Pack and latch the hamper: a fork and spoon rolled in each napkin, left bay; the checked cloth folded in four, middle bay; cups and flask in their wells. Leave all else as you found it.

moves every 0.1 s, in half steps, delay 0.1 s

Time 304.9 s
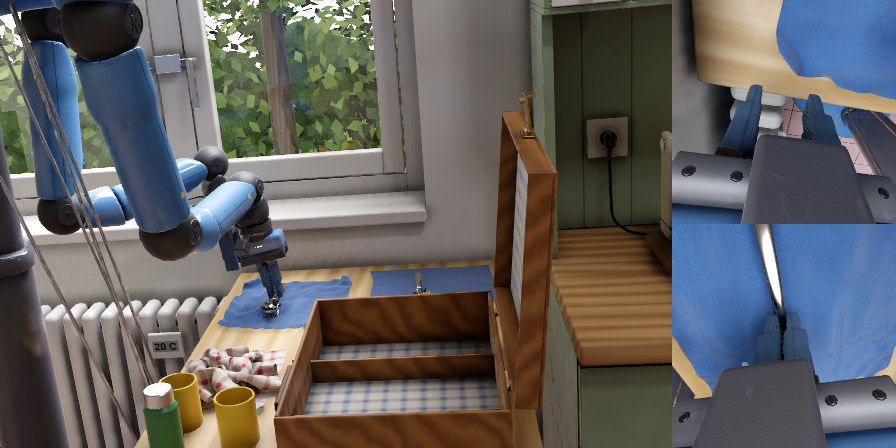C517 R453662669517599498598483493007e421601594 L430654698510599499490500401040e355604660

R500504502
R500504502
R500504500500502500500
hold
R500502500
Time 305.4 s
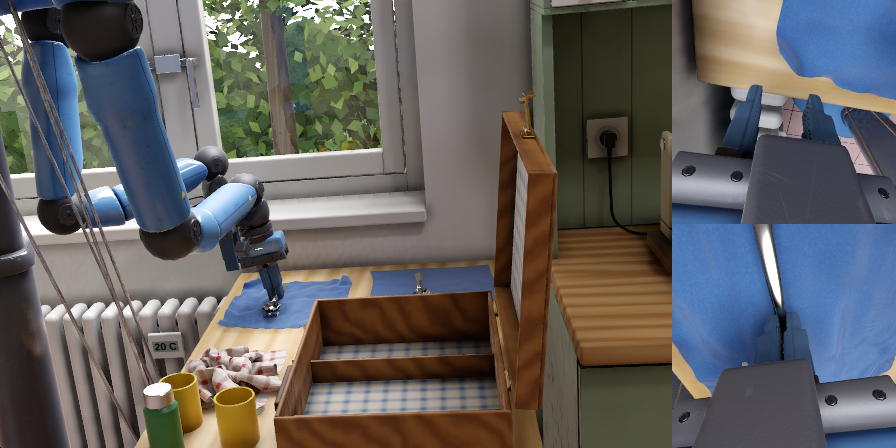C517 R454664670517599498598483492007e421601594 L430654699510599499490500401040e355604660

hold
hold
hold
R500500498500500500513
hold
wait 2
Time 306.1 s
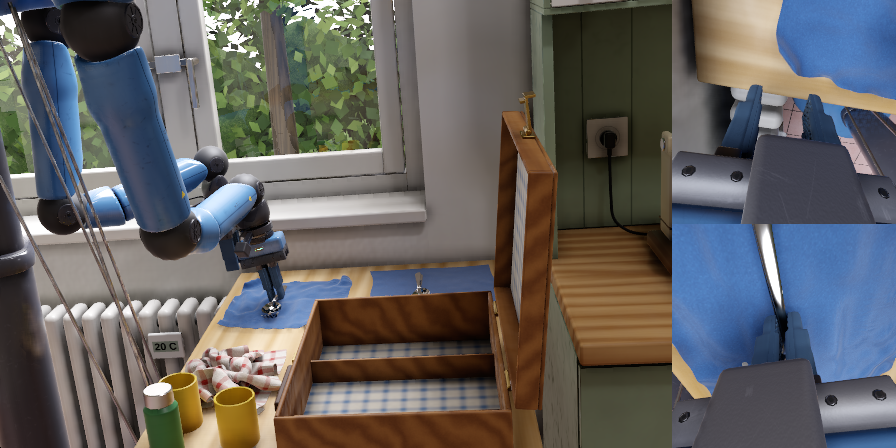C517 R454664669517598498598483492016e421601594 L430654699510599499490500401040e355604660

hold
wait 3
R498480500502504502500 L500500500500500498508
R494460499502508504500
R490460495504516506500
R485470491507526507500 L502500498
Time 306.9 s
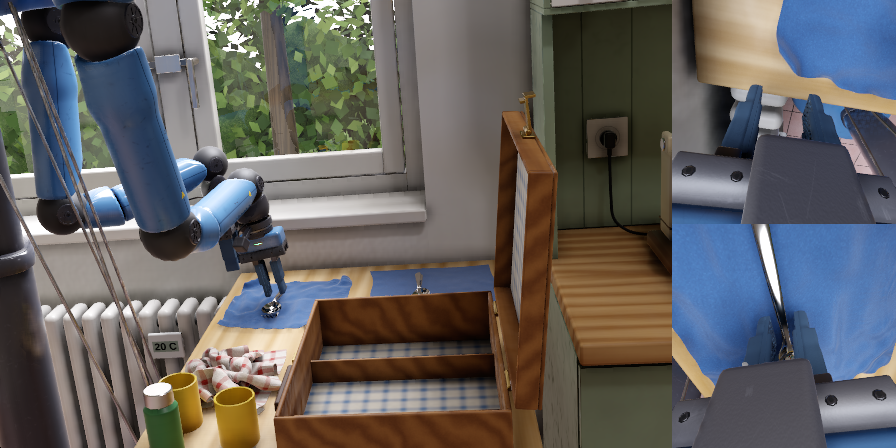C517 R453660669516599498598484489020e421601594 L430654699511599499490500401040e354604659

R483482487507532507500
R481490484507532507500
R480494482507532507500 L500500498500500502500
R480496480504532506500
R482498477504532506500 L500500498
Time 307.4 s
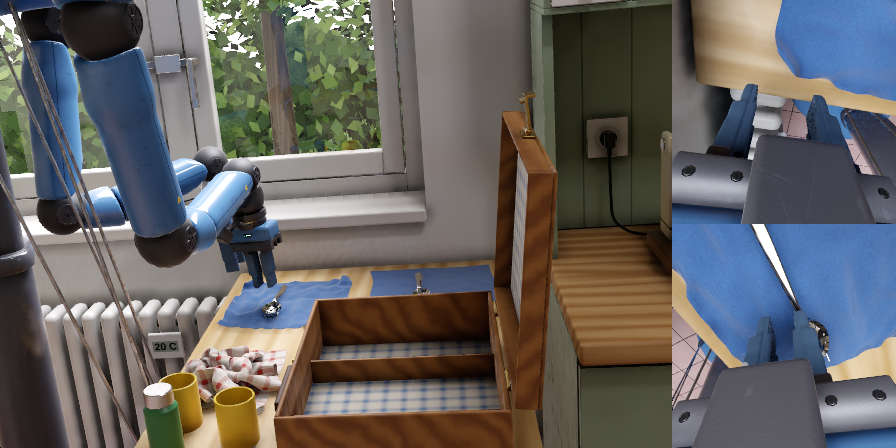C517 R448655666509600502592492461020e420602589 L430654698510599499490500401048e355604660

R482498479504534506500 L502500498
R480498480504534504500
R480498482504532504500 L500500498500500502500
R481500484502532506500 L500502496
R481500486502532506500
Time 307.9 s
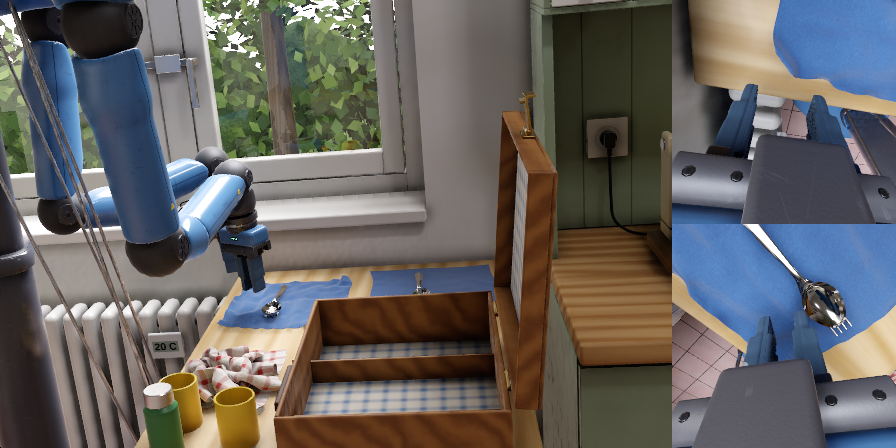C517 R443654660505600503575498434020e417604582 L430654698509600499490500401048e355604660

R481500484500532506500 L502502498
R483502483500532506500 L502502498500500502500
R483502485500534504500 L502502496
R481504486500534504500 L502502496500500502500
R481504486500532506500 L502504496500500502500
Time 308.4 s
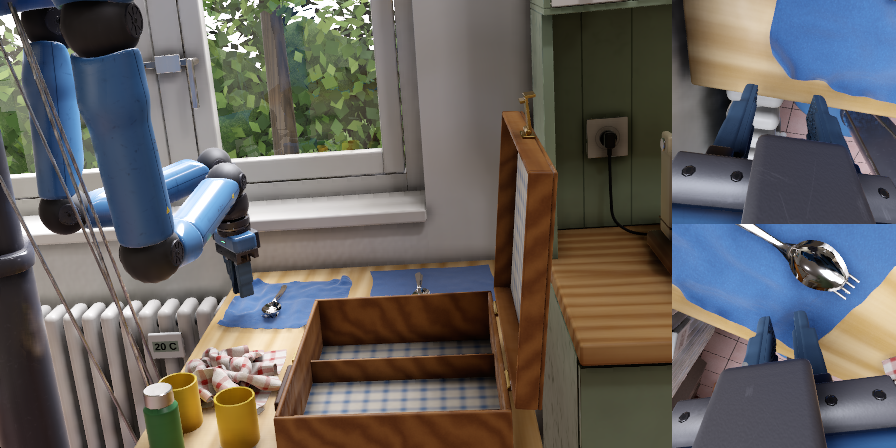C517 R438655656502600504551502414020e416604577 L431655697508600499490500401048e355604660

R481504486500532506500 L501504494500500502500
R481506488500532504500 L501506494500500502500
R481508492500532504500 L501506494500500504500
R481508494500534504500 L503508492
R482510496498534504500 L503510490500500504500
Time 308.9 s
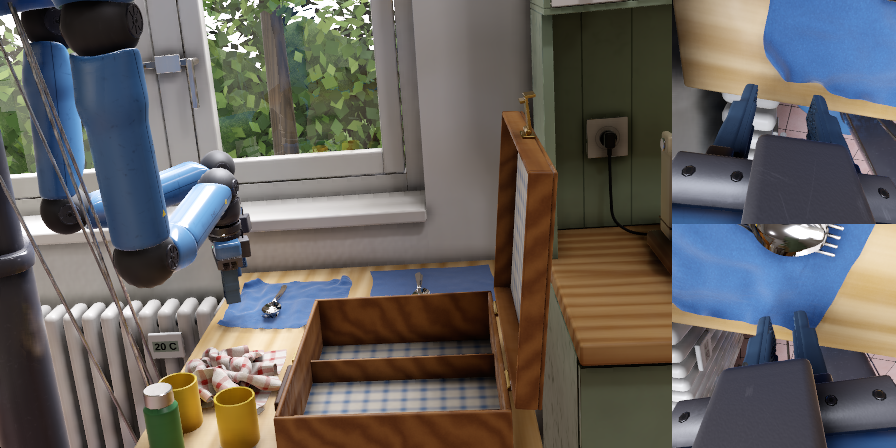C517 R433656652498600504522504403020e415604573 L431656695506600499490500401048e356604661

R480518500496532502500 L503518484500500506500
R480524502496530502500 L502524480500500506500
R484524501496524502500 L502524482500500504500
R488520503496516500500 L503518486500500502500
R494510502 L501510492500500502500
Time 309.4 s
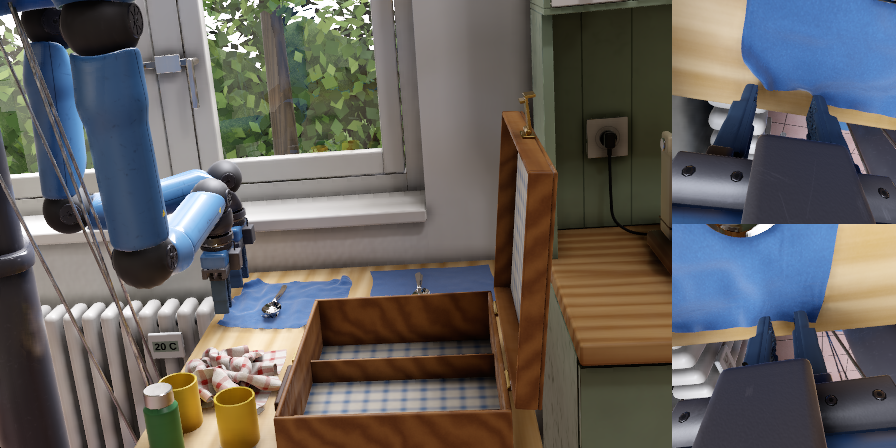C517 R428661652497600502493502400020e414604573 L432662691501600500490500401048e357604662

R498502500500502500500
L500500498
hold
hold
hold
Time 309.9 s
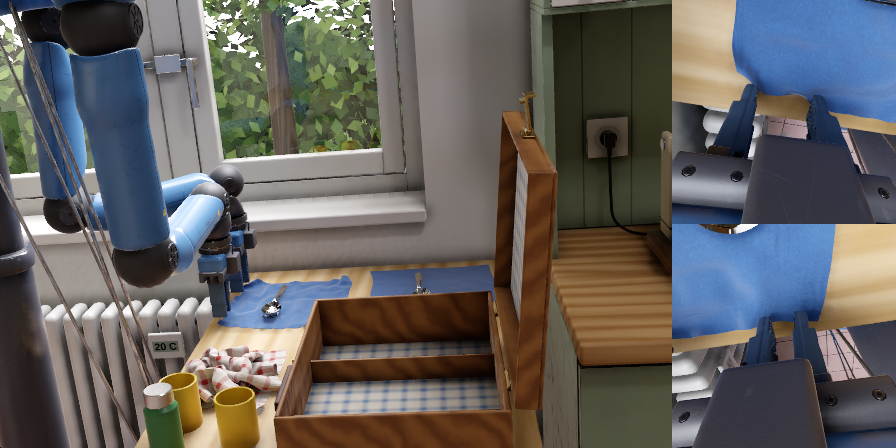C517 R427663652497600501489501401020e414604573 L432663690500600500490500401048e357604663

R500500500500500500528
hold
hold
hold
hold
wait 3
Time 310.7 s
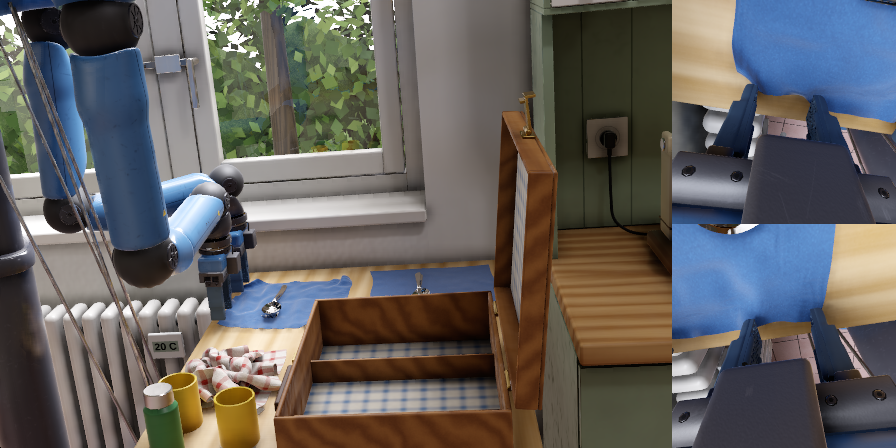C517 R427663652497600501489501401048e414604573 L432663690500600500490500401048e357604663

R500502498 L500500500500504500500
R500504498498500498500 L502504500500508500500
R500508498 L504508502500514500500
R500512498500500498500 L506510501500520500500
R502512498500500496500 L506510501500520500500
R502508498 L504508500500514500500
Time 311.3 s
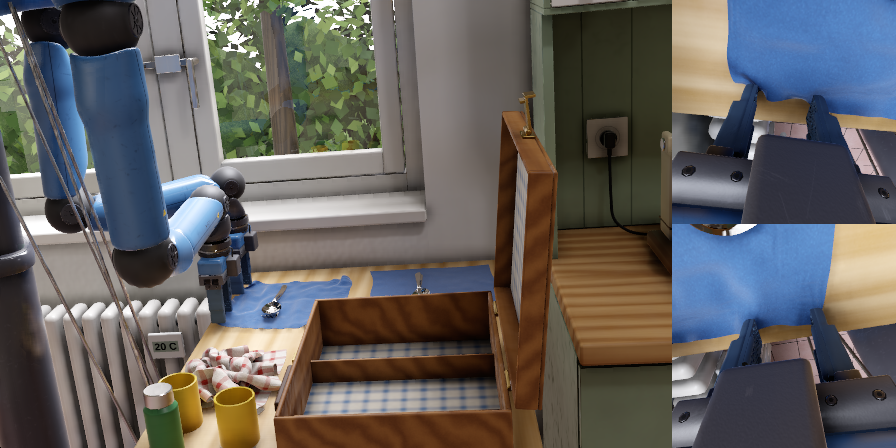C517 R427665652498600500489500401048e414604573 L433665690500600500479500402048e358604663

R500504500 L502504500500508500500
hold
hold
hold
R500502498 L500502500
R500504498 L500504500
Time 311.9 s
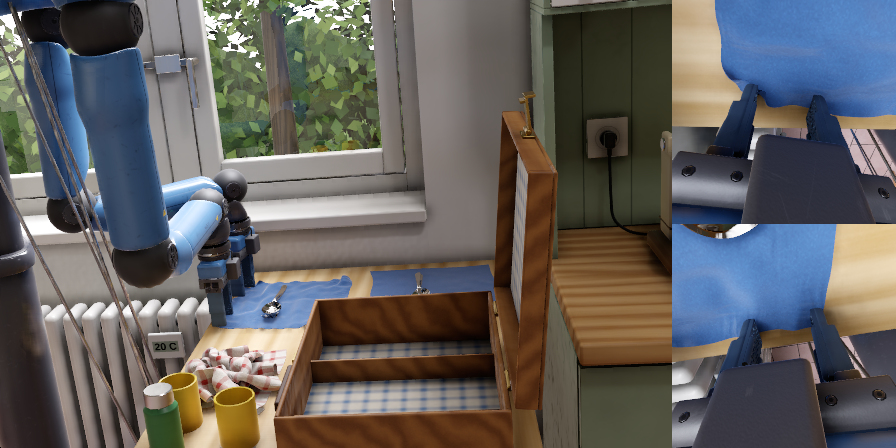C517 R427666652500600500489500401048e414604573 L434666690500600500472500404048e358604663

L500504500
L500504500
R500502500
L498504498
R500502502
R500504502 L500504500
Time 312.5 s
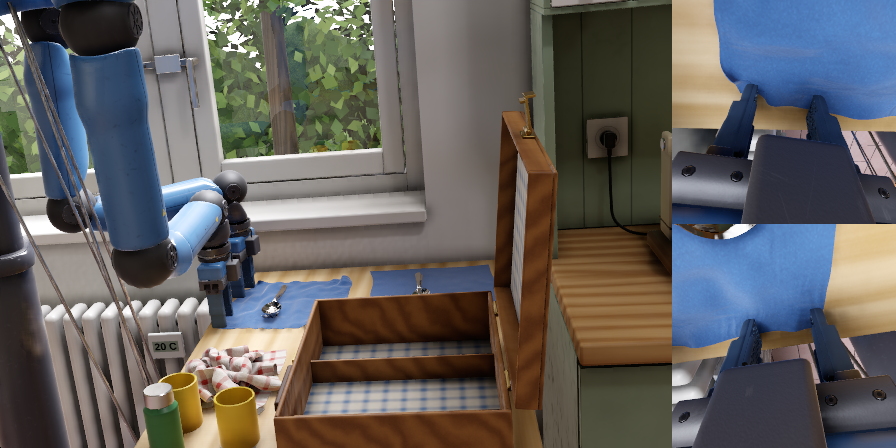C517 R427667652500600500489500401048e414604573 L433667690501600500472500404048e358604663

R500504500
hold
hold
R500504500498500500497 L500504500500500500497
L500506500500500500496
L498506500498502502508
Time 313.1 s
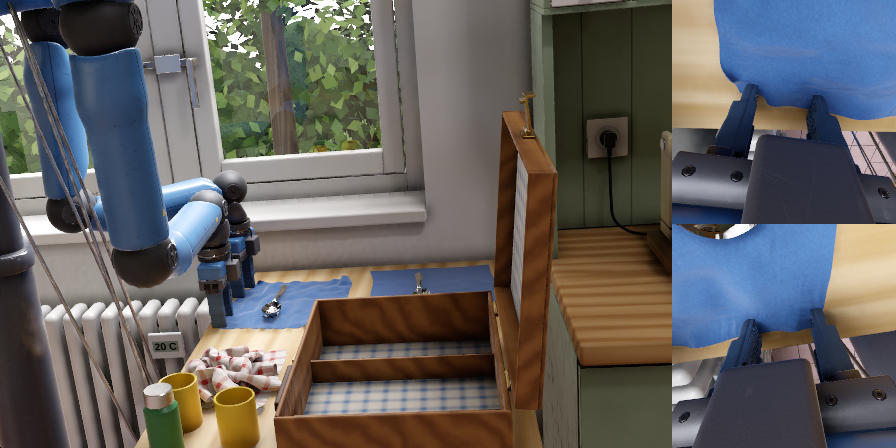C517 R427667652500600500489500401048e414604573 L434667690501600500473501404048e358604663

R500504500500500500497
hold
R500506498500500500497 L500504498500500500497
hold
R500504498498500500497 L500506500
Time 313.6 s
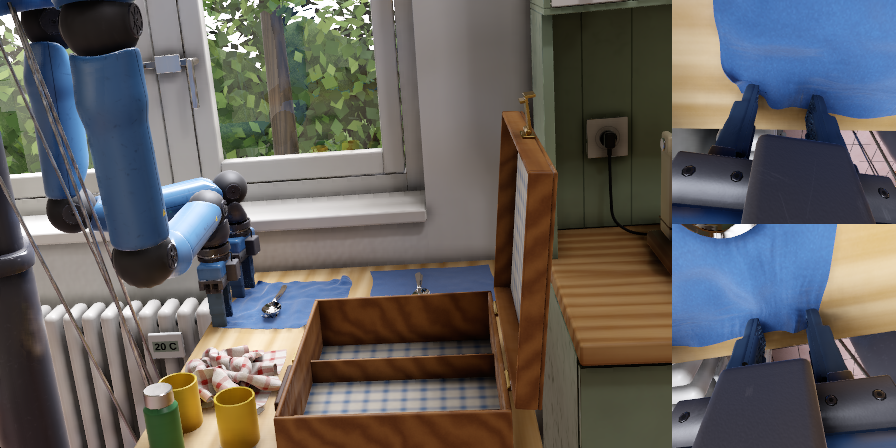C517 R427667652500600500489500401040e414604573 L434667690501600501472501404046e358604663

hold
R500504500500500502497 L498506500498500502497
R500506500
R500506498500500500497 L498506500500498500497
hold
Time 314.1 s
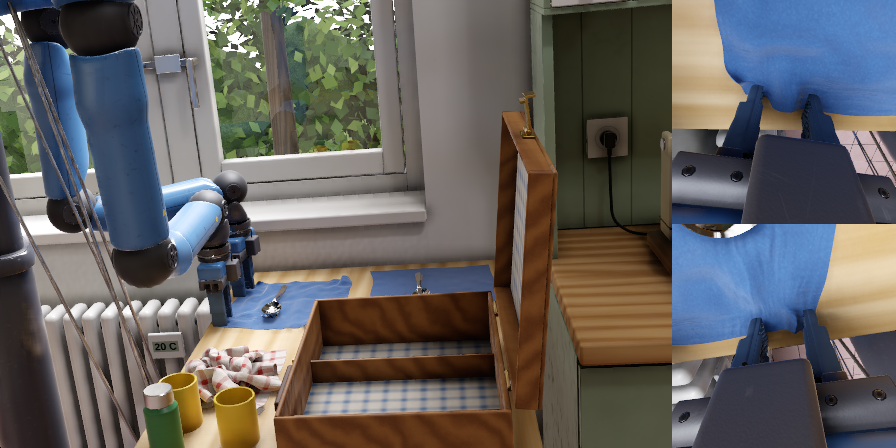C517 R427667652500600500489500401035e414604573 L434667690500600500472500404039e358604663

R500504498498500500497 L498506500498500502497
hold
R502506500500500500497 L500506500500500502497
hold
R500506498500500502497 L498504498498500500497
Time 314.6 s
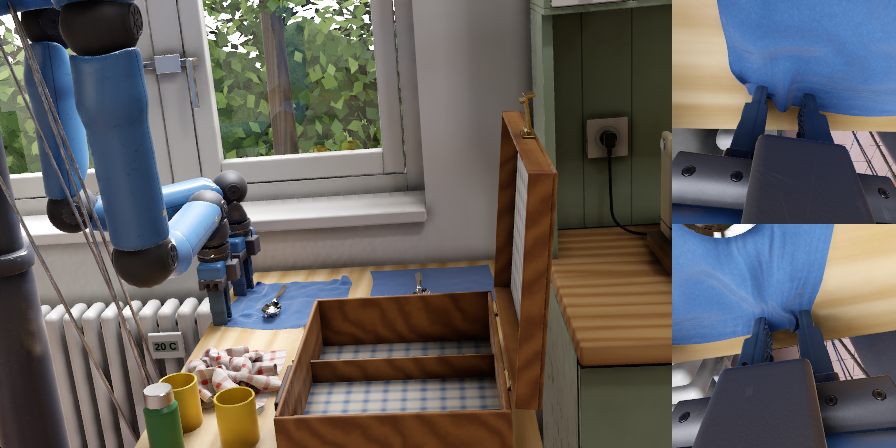C517 R427667652500600500489500401027e414604573 L434667690500600501472501404031e358604663

hold
R502504498498500500497 L500506500500500500497
hold
R500506500500500500497 L498506498498500502497
hold
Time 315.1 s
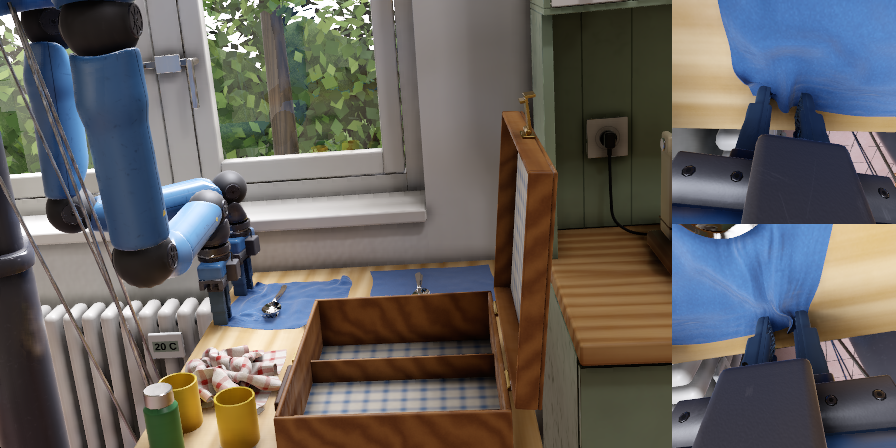C517 R427667652500600500490500401022e414604573 L434667690501600501472501404025e358604663

R500506498500500500497 L500506500500500502497
hold
R500506498498500500497 L498506500498500500497
hold
R500506498500500502497 L498506500500500500497
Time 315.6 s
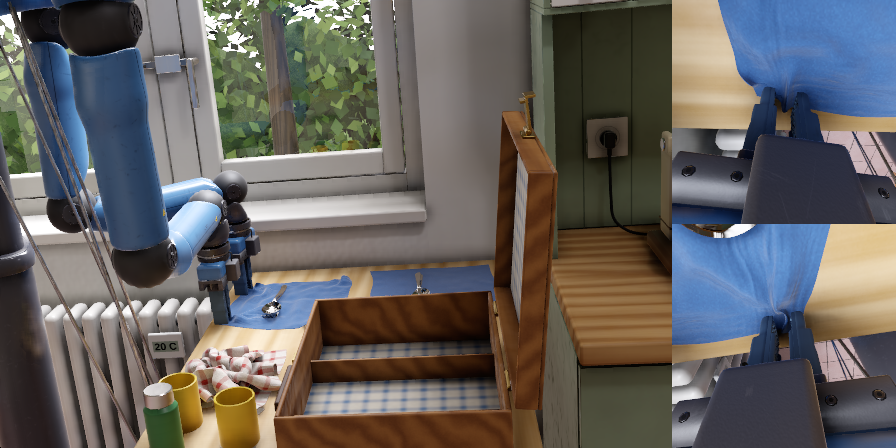C517 R427667652500600500490500401014e414604573 L434667690501600500472500404018e358604663

hold
R500506498498500500497 L498506500500500502497
hold
R500504498500500500497 L500506500498500502497
hold
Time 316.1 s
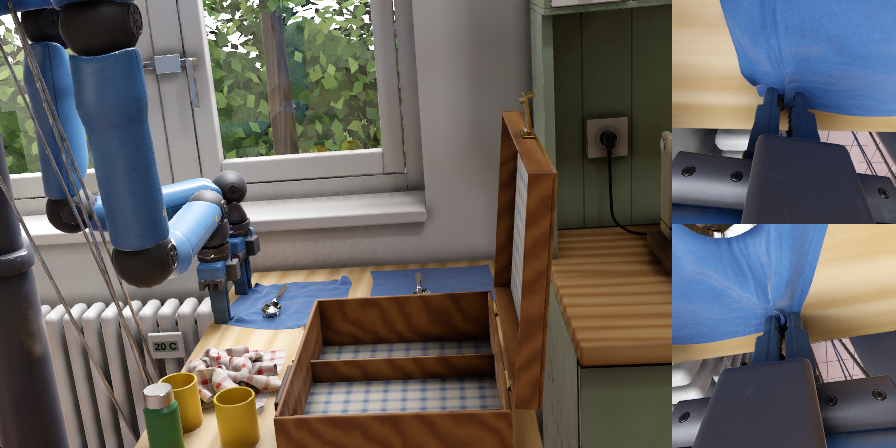C517 R427667652500600500490500401008e414604573 L434667690501600501472501404013e358604663

R500506500498500502497 L498506500500500500497
hold
R500506498500500500500 L498506500500500502497
R500506498500500500508
L500508502
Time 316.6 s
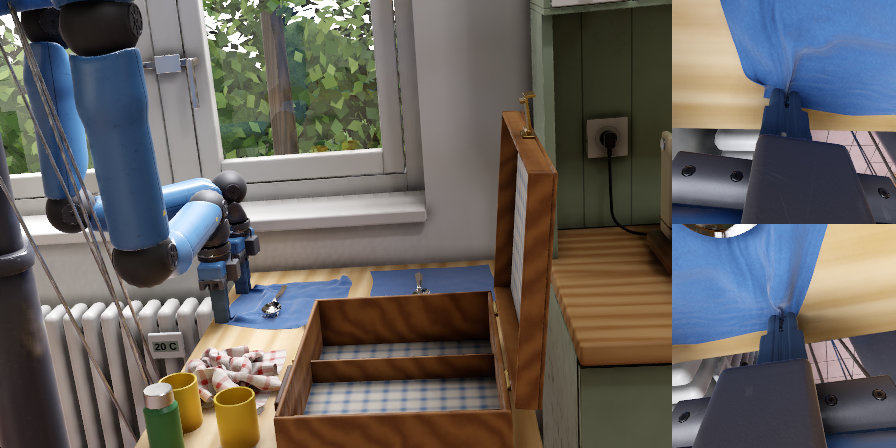C517 R427667652500600500490500401002e414604573 L433666690501600500472500404002e358604663

hold
hold
L500506502
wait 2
L498506502500500500500
R502506500
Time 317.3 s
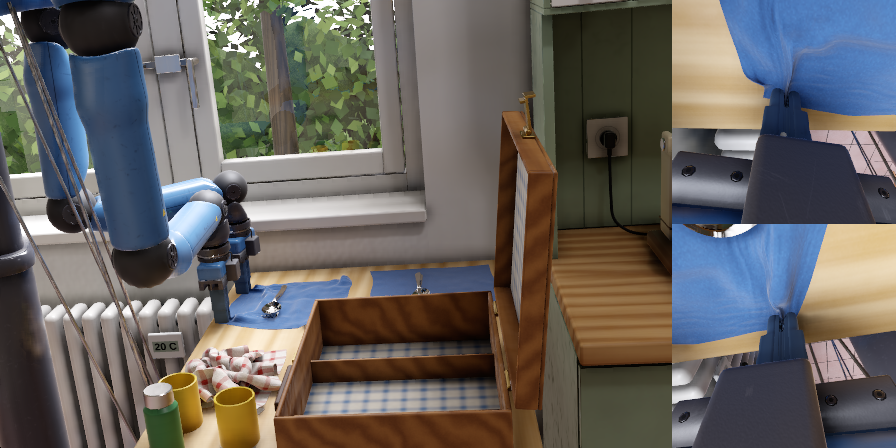C517 R427667652500600500490500401002e414604573 L433666690500600500472500404002e358604663

hold
L500508500
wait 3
R500504500 L498506500
hold
R500506500
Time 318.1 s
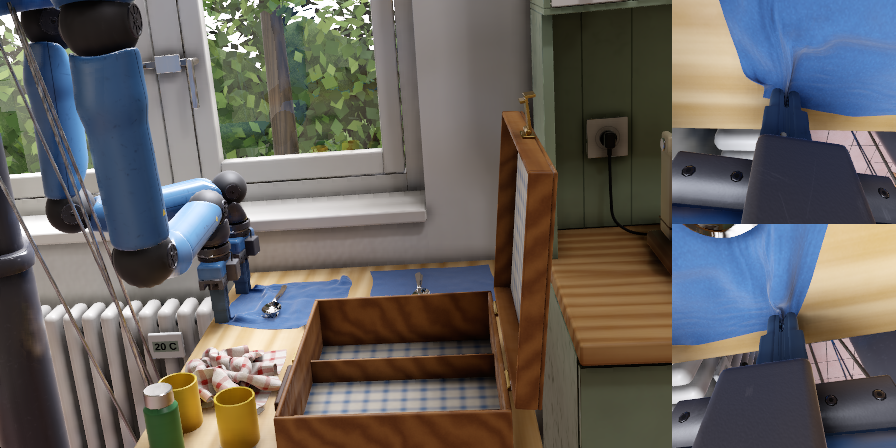C517 R427667652500600500490500401002e414604573 L433667690501600500472500404002e358604663

L498508500
hold
R500504500
hold
R500506502
L498506498
hold
R500504500 L498508500
hold
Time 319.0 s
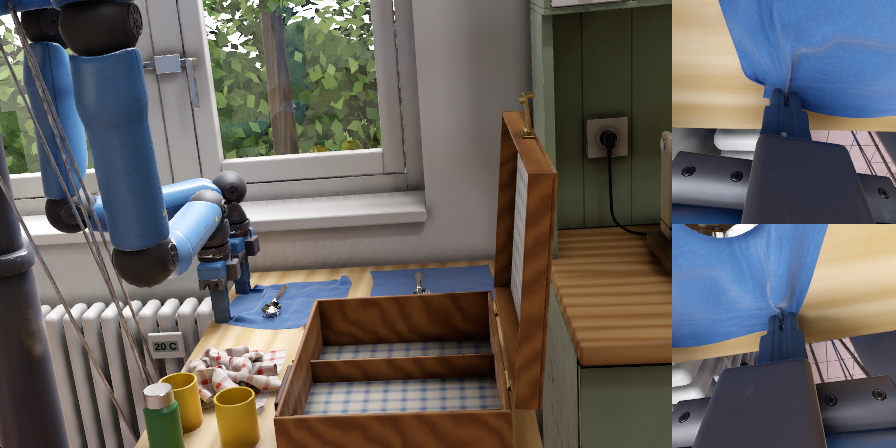C517 R427667652500600500490500401002e414604574 L433667690501600500472501404002e358604663

R500504502
R500506502
hold
hold
R500504502 L498508498
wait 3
R502506502 L498506498
hold
L498508500
R500504500
hold
hold
R500504502500500500490
hold
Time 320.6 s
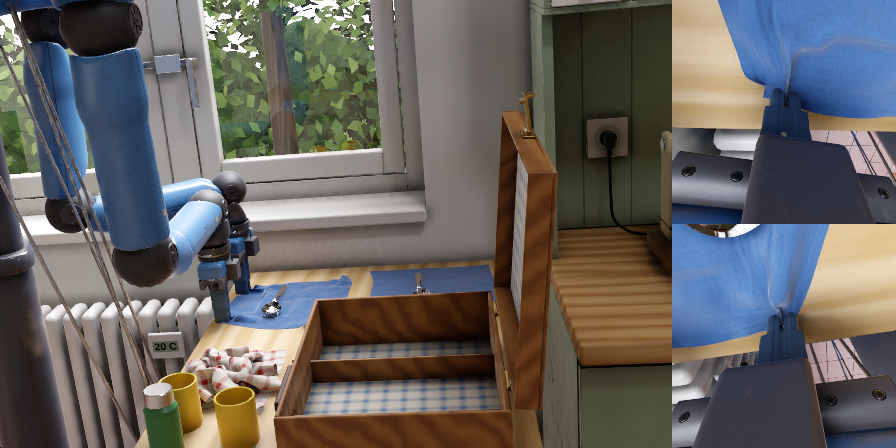C517 R427667652500600500490500401002e414604574 L433667689501600500472501404002e358604663

hold
L498506498
hold
R500502502
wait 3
R502496502500500502500 L500500498498498502500
R504490504 L500492498498496504500
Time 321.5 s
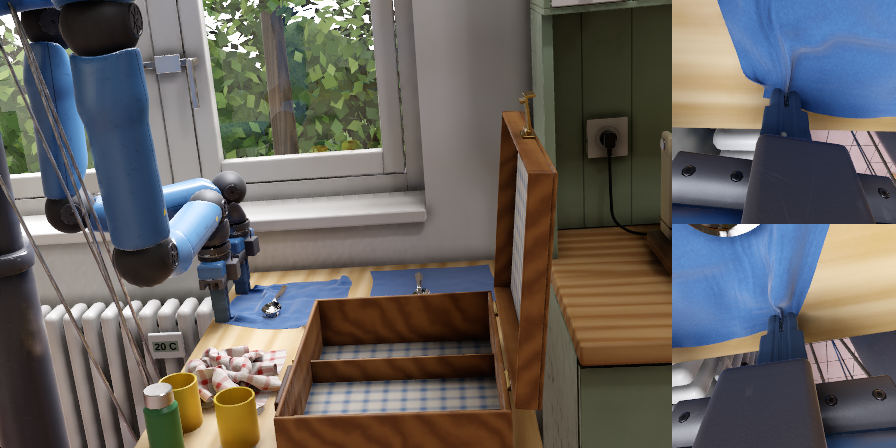C517 R427667653500600500490500401002e414604574 L433666689501600500472501404002e358604663

R506480503500500504500 L504482500500494506500
R510474501501500508500 L510476499501492508500
R516476499501500510500 L514478497501490510500
R520480498501500512500 L518482497501490512500
R522484498501500512500 L522484498501492512500
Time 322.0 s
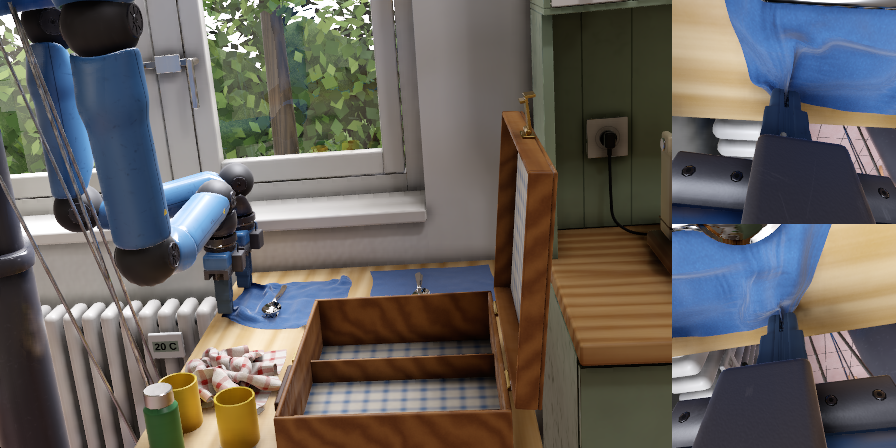C517 R429661653494600500490500401002e415604575 L435662689495600500479499402002e362604665

R524488498501500512500 L524488498501494512500
R526492498501500512500 L524492498501494514500
R526494498501500512500 L526496498503492514500
R526494498501500512500 L528498498503494512500
R524496496501502510500 L526498496501494512500
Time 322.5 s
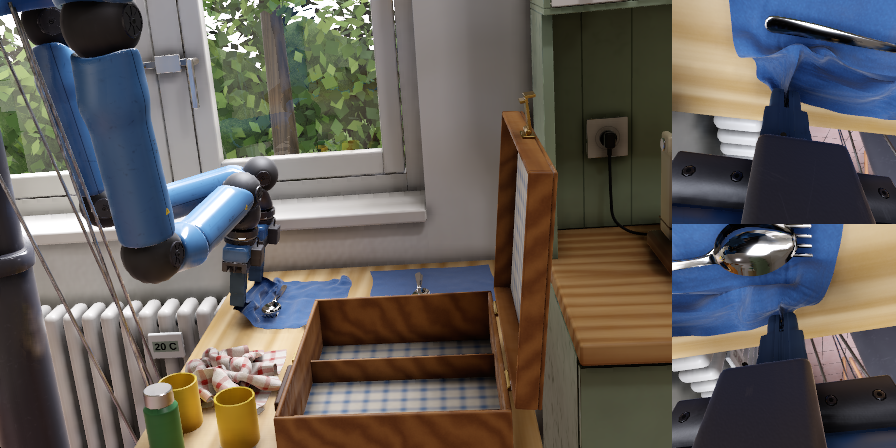C517 R436658652483598502490500401002e417604577 L442659688482598501486499401002e374604668

R518498497501502508500 L520498498501496508500
R512500499500500506500 L512498499502498504500
R506500500 L504500500
hold
hold
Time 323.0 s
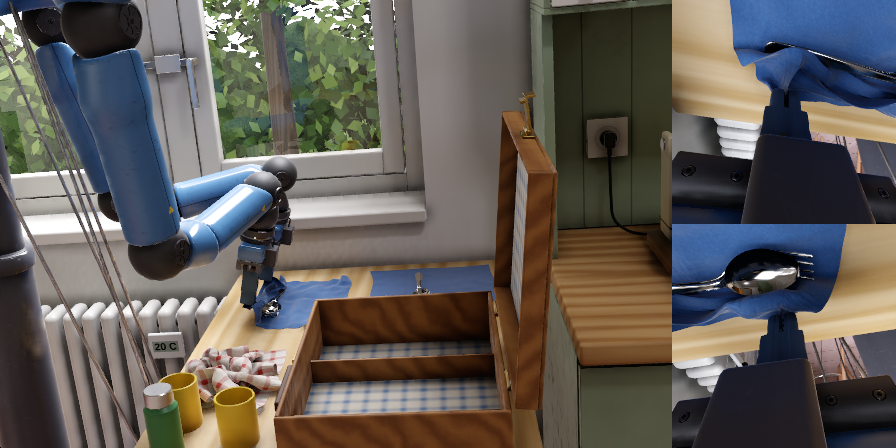C517 R440658652476597502489500401002e419604579 L446659688476597502489500401002e382603669

hold
hold
R502498500500500504500 L504498500500500504500
R506496500501500510500 L508498499501498508500
R512496499501500514500 L512500499501498510500
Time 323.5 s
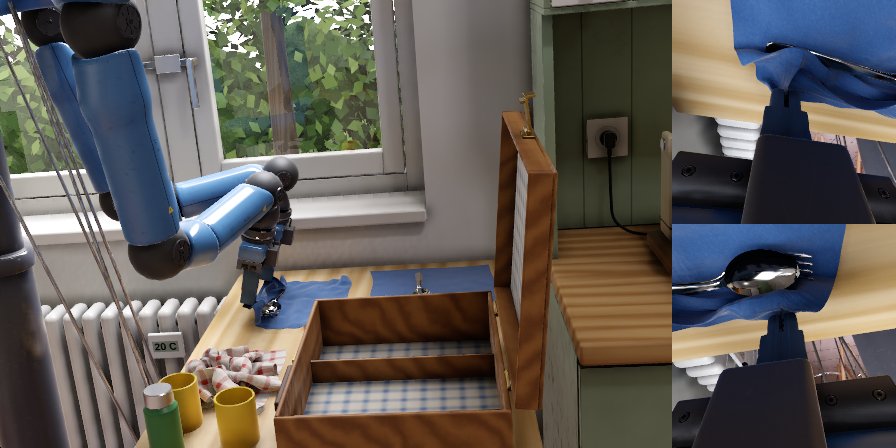C517 R441658652474596503489500401002e419604579 L447659688474597502489500401002e383603669

R516498497501500516500 L516500499501500510500
R516500497503500516500 L514502499501500510500
R516500499503500512500 L512504499501500508500
R512502499501500508500 L510506497
R508502499500500506500 L506506498
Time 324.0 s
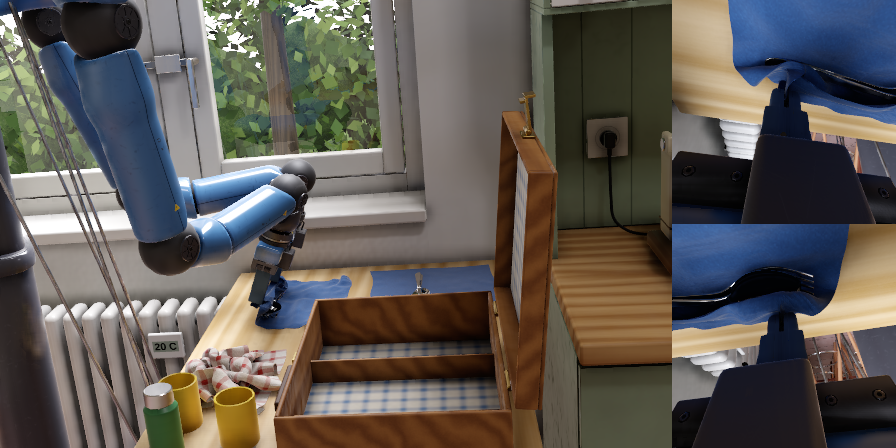C517 R445657651461592504490500401002e422603582 L450660687466594503490499401002e391601671

L502504500500500500500
hold
hold
R500500498498500500512 L500498500500500500512
R500500496 L500498502
L500498504502500500500
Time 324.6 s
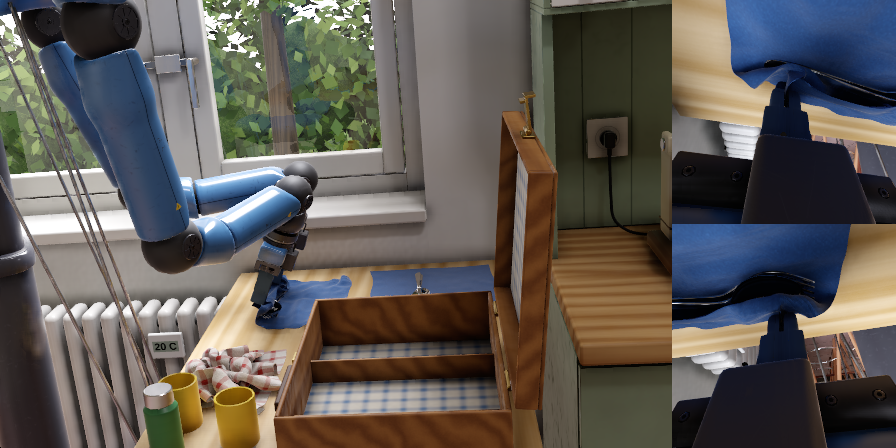C517 R446658651459591504489500401002e423603583 L451660687466594503490499401002e392600671

R500500496
R500500498 L498498500
hold
R500500500
hold
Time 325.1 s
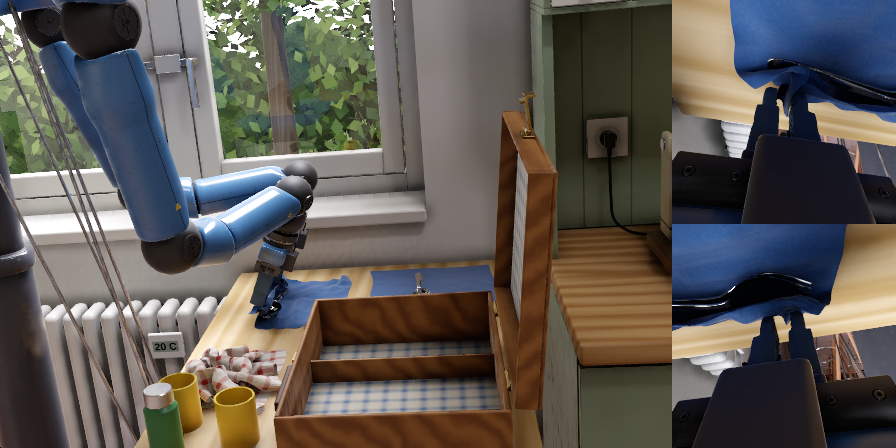C517 R446658650459591504489500401014e423603583 L451660688466594504490500401014e392600671

hold
R496496500500500496500 L496498500500500498500
R490494501499500490500 L492494503500500494500
R484492501499500484500 L484494503497500488500
R480494502498500480500 L480494502497500484500
R478498504498500476500 L478496502499500482500
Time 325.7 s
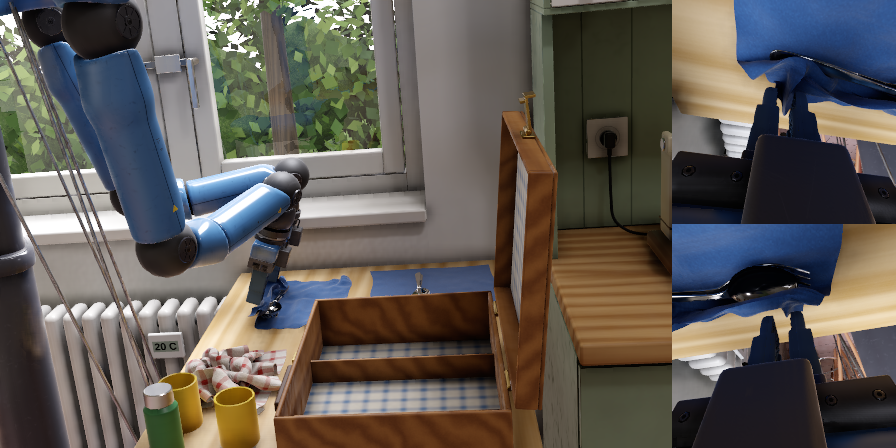C517 R443657651468595503489500401014e421603581 L448659688472596503490500401014e388601670

R478502504498500474500 L478500502498502480500
R478506502498500476500 L480504502498500480500
R482508503498500478500 L482506501498500480500
R486510501499500482500 L486506501499500484500
R492508501499500488500 L492504501499500490500
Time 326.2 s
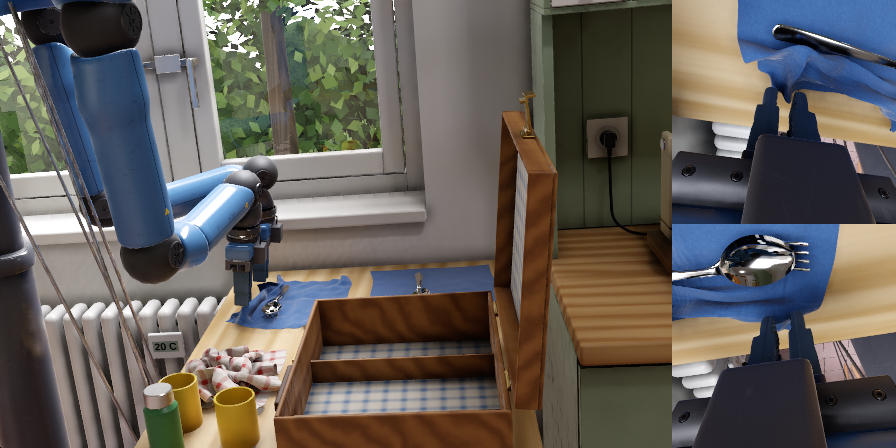C517 R438658652489599501489500401014e416604577 L443660689490599501489500401014e373604668

R496504500500500494500
L500502500
hold
L500500500
R500498500500498500522 L500498500500502500522
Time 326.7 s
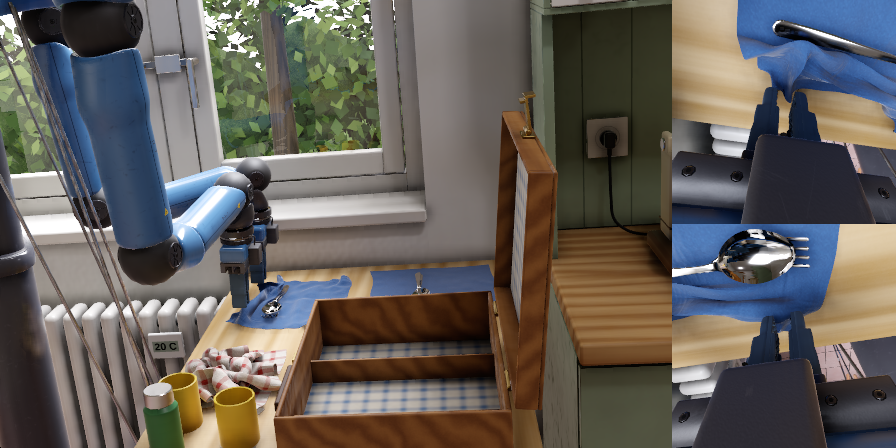C517 R437659652494600501489500401014e416604576 L442660689493600501489500401014e370604667

R498496500500492498500 L498494502500506498500
R496494500502486496500 L496492502500514496500
R494490499501478494500 L494488502498524494500
R494488497500470494500 L494484502497530492500
R496490496500466494500 L496486502499532492500
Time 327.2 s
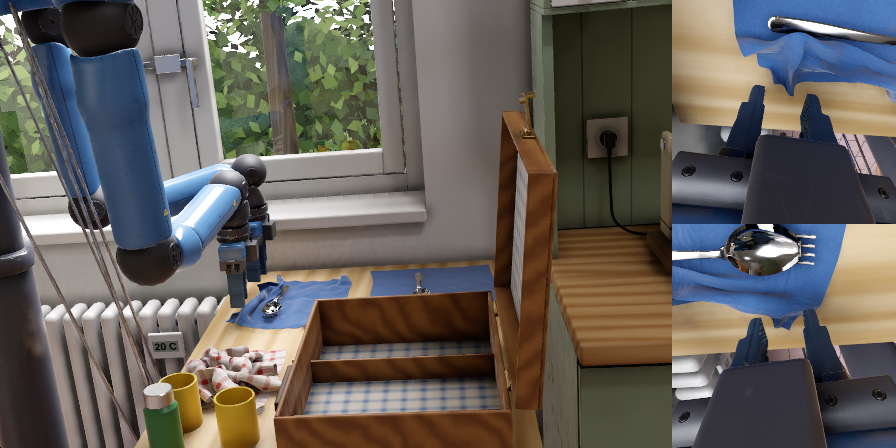C517 R436657651497600500503501400036e415604575 L442658689496600500476499403036e368604666

R496492498500466496500 L496490502500534494500
R496494500500466498500 L496494502500534498500
R498498500500466498500 L496498500500534500500
R498500500500466500500 L498500498500534500500
R496500500500466500500 L498500498500532500500
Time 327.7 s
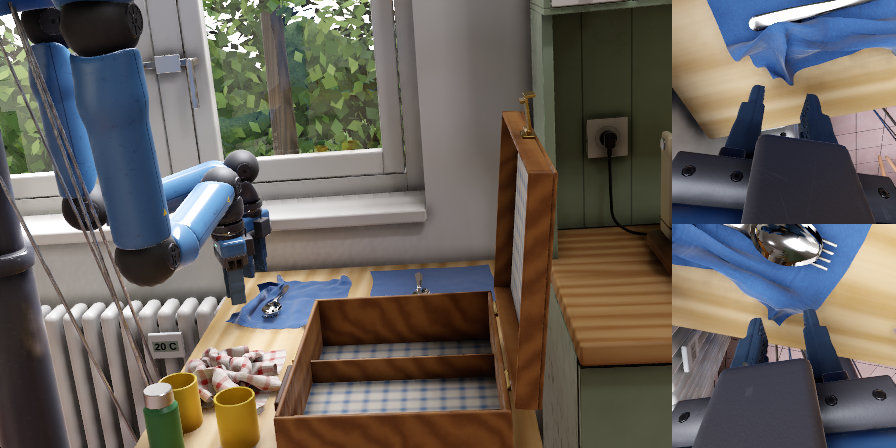C517 R435656651500600500535500406036e415604574 L441656690500600500446500416036e365604666

R498500500500466500500 L498498498500532500500
R498500500500468500500 L498500498500534500500
R498500502500468500500 L498500498500534500500
R498500502500466500500 L498500496500534500500
R498500502500466500500 L498500496500534500500
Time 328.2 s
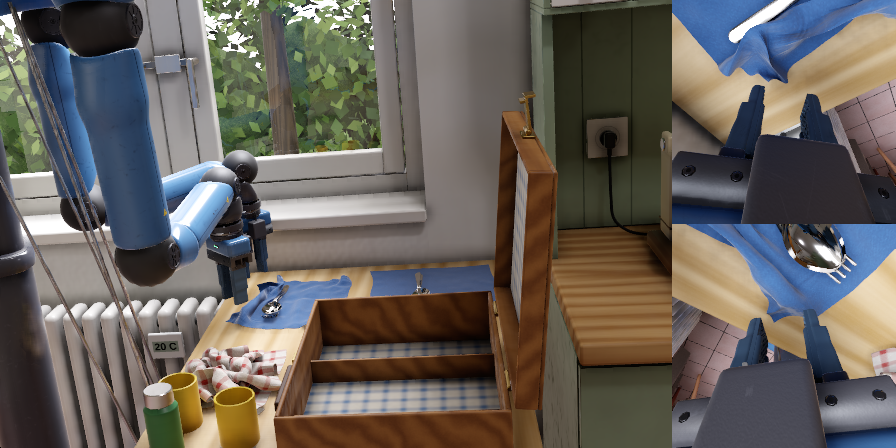C517 R435656652500600500563500422036e415604574 L440656689500600500422500437036e364604665

R498500500500466500500 L498502496500534500500
R500500500500466500500 L498502496500534500500
R500502500500466500500 L500500494500534500500
R500502502500468500500 L500500494500534500500
R500502502500468500500 L500502494500534500500
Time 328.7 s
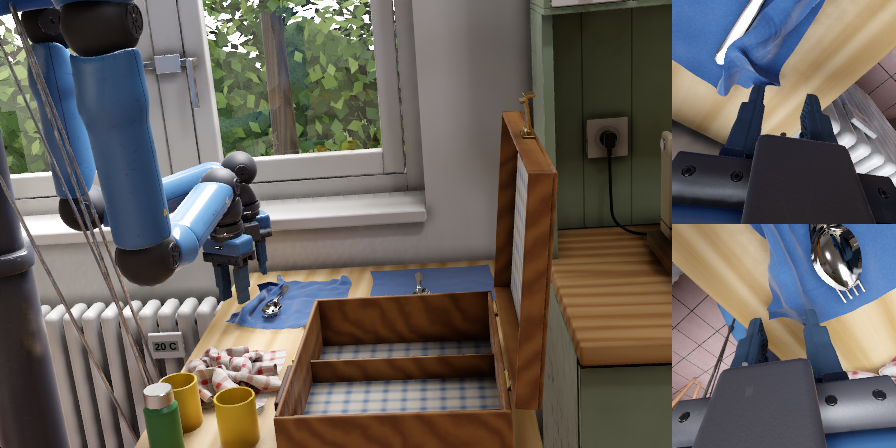C517 R434656652500600500585500447036e415604575 L440656688500600500406500466036e363604665

R500504504500466500500 L500504494500532500500
R500506504500466500500 L499506492500532500500
R500506506500466500500 L499508492500534500500
R500510506500468500500 L499512492500534500500
R500524506500472500500 L497522490500528500500
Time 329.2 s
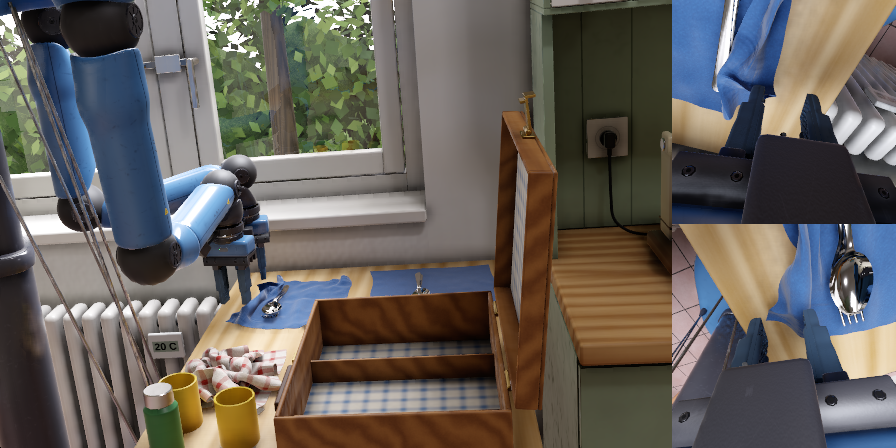C517 R435658653500600500597500476036e415604576 L440658686500600500400500497036e363604665

R500536506500478500500 L497532490500522500500
R500534506502488500500 L500532494
R500526504 L500524498
R500514500500500500500 L500512500500500500500
hold
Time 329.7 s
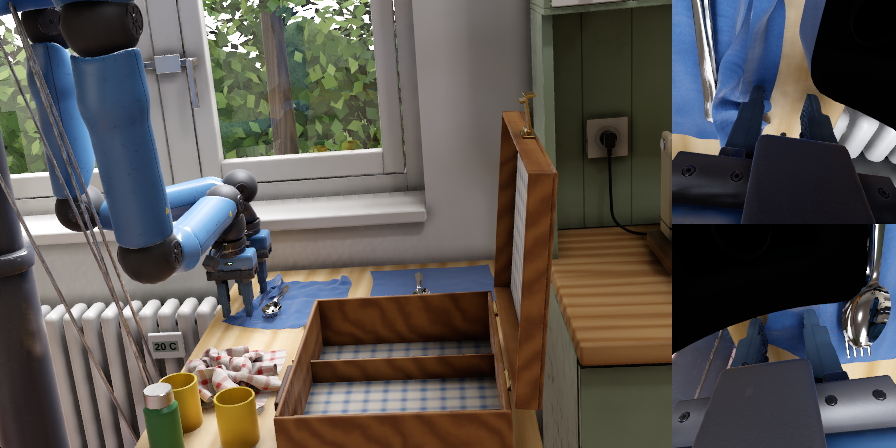C517 R435666654500600500599500490036e415604577 L439666685500600500401500510036e362604665

hold
hold
R500496500 L500494500
R498492500 L502490500
R496488502 L506486498
R494490504 L510484497
